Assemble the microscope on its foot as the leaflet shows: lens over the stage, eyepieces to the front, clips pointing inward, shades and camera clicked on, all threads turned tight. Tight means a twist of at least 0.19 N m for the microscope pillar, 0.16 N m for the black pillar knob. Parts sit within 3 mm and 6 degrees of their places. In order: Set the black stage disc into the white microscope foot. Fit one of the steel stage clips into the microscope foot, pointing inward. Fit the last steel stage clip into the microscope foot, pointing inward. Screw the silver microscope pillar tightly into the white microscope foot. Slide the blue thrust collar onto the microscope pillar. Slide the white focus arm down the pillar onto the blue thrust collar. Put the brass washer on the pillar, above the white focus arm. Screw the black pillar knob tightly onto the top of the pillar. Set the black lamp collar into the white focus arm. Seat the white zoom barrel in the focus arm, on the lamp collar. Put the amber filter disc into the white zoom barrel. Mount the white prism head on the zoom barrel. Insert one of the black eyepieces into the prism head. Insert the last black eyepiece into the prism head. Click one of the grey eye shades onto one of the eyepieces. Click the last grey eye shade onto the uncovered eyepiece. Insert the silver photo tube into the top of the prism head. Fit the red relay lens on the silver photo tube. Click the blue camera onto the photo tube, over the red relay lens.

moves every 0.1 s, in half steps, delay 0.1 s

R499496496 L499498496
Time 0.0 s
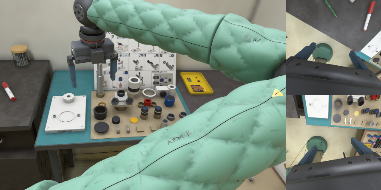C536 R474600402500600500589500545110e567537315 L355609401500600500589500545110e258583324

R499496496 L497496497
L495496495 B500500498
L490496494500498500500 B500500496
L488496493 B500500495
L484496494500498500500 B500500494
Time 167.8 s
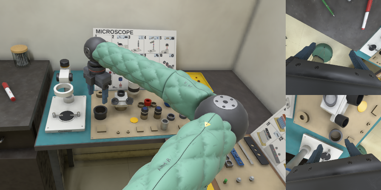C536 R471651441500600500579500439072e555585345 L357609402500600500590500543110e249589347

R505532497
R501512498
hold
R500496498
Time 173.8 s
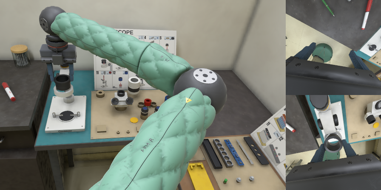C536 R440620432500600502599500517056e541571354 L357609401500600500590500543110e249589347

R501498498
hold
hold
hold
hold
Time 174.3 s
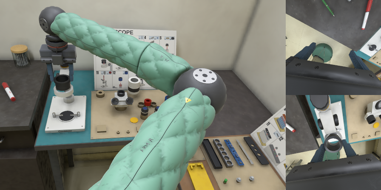C536 R440620432500600502599500517056e541571354 L357609402500600500590500543110e249589347

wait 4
R501496498491500498500
R501498498483500498500
R500502500487500497500
R500504500
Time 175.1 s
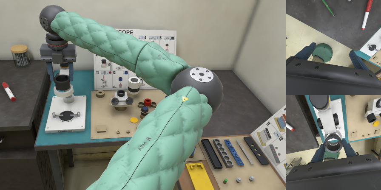C536 R440621432501600494599500517056e538572356 L357609402500600500590500543110e249589347

R501502498
R503502497
hold
R502500500
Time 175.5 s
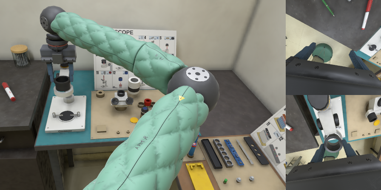C536 R440622432501600493599500517056e538572357 L357609402500600500590500543110e249589347

R500500502
R500500502
R502500500504500501500
R501500498511500503500
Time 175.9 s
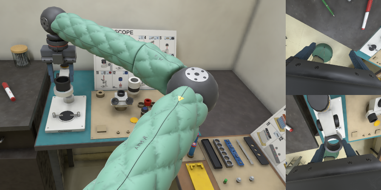C536 R439622433502600493599500517056e538572357 L357609402500600500590500543110e249589347

R503502495513500503500
R503502495511500503500
R501502496507500502500
R501502496
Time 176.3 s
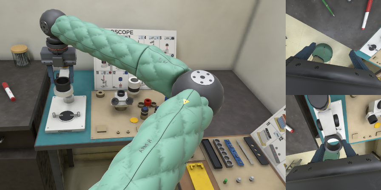C536 R440623432500600501599500517056e541573355 L357609401500600500590500543110e249589347

hold
hold
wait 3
R503496497
hold
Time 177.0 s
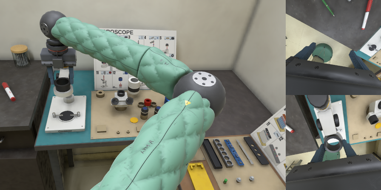C536 R440624432499600502599500517056e541574355 L357609402500600500590500543110e249589347

hold
R501496498
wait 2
R501504498e491504506
R501512498
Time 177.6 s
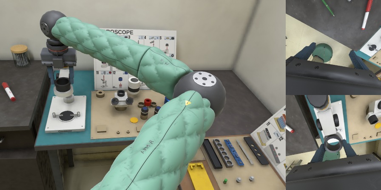C536 R440624432499600502599500517056e541573355 L357609402500600500590500543110e249589347

R501518498
R502518500
R502514500
R501508498
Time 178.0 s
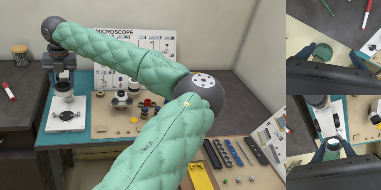C536 R440629432499600502599500517056e541575355 L357609402500600500590500543110e249589347

hold
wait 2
R501498498500500500512
hold
hold
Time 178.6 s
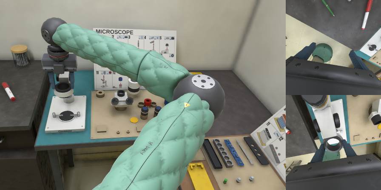C536 R440629432499600502599500517056e542575355 L357609402500600500590500543110e249589347

hold
hold
hold
R503484497
R504470499
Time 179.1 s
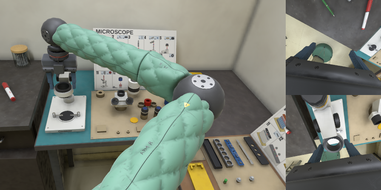C536 R440629432499600502599500517068e542575355 L357609402500600500590500543110e249589347

R511450503
R521436511500500500504e490476502
R544446528e498482499
R565472546e503498497
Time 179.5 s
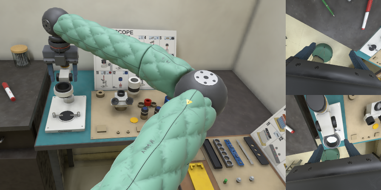C536 R442620434499600502599500517068e542571354 L357609402500600500590500543110e249589347

R577500553
R577518555
R580526557500500498500
R577526555
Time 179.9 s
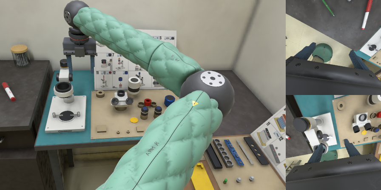C536 R457619445499600501599501517068e545572352 L357609402500600500590500543110e249589347

R577526553e494520508
R577528553e490522511
R577526555e485522514
R575526556500500500500e478522518
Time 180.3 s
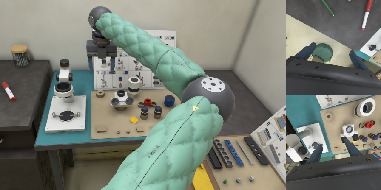C536 R475625458500600501599500517072e546576352 L357609402500600500590500543110e249589347

R575526556
R575528556
R575526556
R573526554
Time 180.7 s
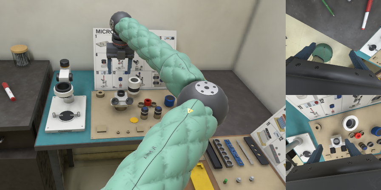C536 R494633472499600500599501517072e542581355 L357609402500600500590500543110e249590347

R563532546e454522532
R552538535
R527530518
R507524504
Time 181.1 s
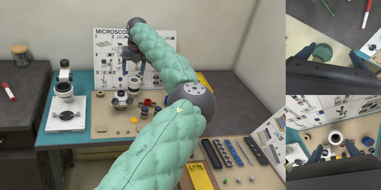C536 R506640482499600500599501517072e538584358 L357609402500600500590500543110e249589347

hold
R501500498
R501498498500500500500
hold
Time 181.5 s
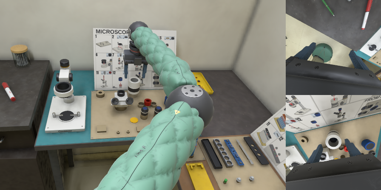C536 R507643482500600501599500517072e538585358 L357609401500600500590500543110e249589347

hold
R500496498
R498496499
hold
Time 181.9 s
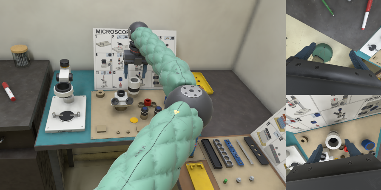C536 R506643482500600500599500517072e538585358 L357609402500600500590500543110e249589347

R499496496
hold
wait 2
R501506496
R501516496
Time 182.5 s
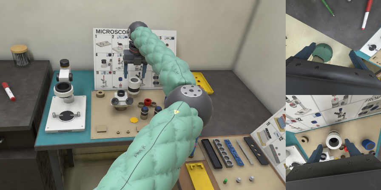C536 R506643482500600500599500517072e538585358 L357609402500600500590500543110e249589347

R501528496
R501536498
R501530498
R499520496
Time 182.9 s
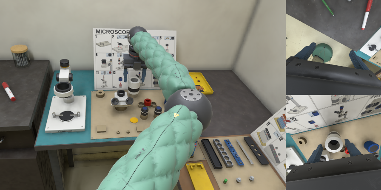C536 R506649482500600500599500517072e538588358 L357609402500600500590500543110e249589347

R499508496
R501500498
R501496498500500500460
R501496498500500500460
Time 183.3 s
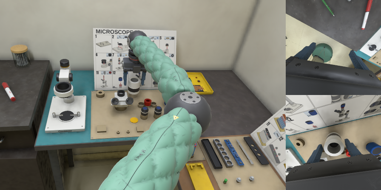C536 R506652482500600500599500517072e538590358 L357609402500600500590500543110e249589347

R500496498500500500460
R500498498500500500460
R499498496500500500490
R501498496500500500490
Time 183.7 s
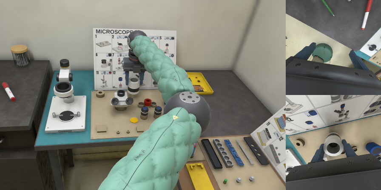C536 R506652482500600500599500517056e538590358 L357609402500600500590500543110e249589347

R501498498500500500490
hold
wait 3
R500486498
R499470496e478490512
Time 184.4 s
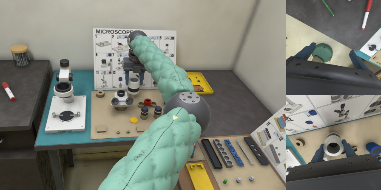C536 R506652482500600500599500517056e538590358 L357609402500600500590500543110e249590347

R492442492
R484420483
R466412471
R454416462e494472501
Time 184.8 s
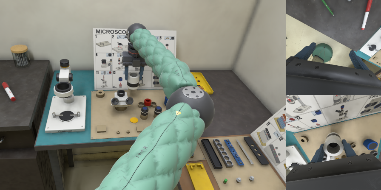C536 R504640480500600500599500517056e541583356 L357609402500600500590500543110e249589347

R444426456e496472499
R439430451e496476499
R436434448e494476499
R434434448e490478502
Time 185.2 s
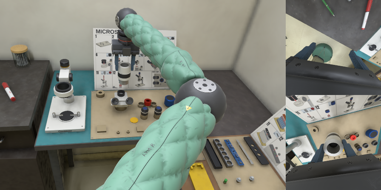C536 R493626471500600500599500517056e543577354 L357609401500600500590500543110e249589347

R431436447500500502500e490478502
R429440443
R430444443
R429450443500500500500
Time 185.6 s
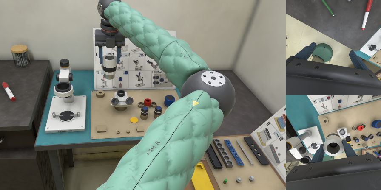C536 R476612459500600501599500517056e545569351 L357609401500600500590500543110e249589347

R424454442
R424456440e478484512
R423458438e478478510
R423464436500500502500
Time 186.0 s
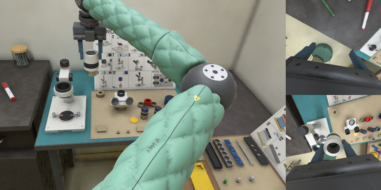C536 R459603446500600501599500517056e543564351 L357609402500600500590500543110e249589347

R424474440
R429490443
R444518456500500500500
R467542473e487520514
